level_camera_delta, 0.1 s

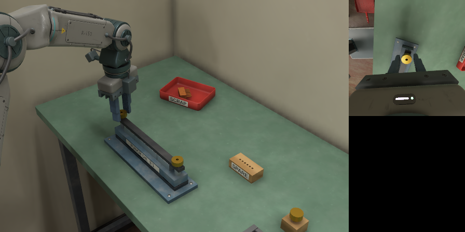R -153 637 942, 0 100 0, 51 0 86, 36. Camera 730, -1 57 82, 100 2 0

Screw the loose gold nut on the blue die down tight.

R500499500500443500500
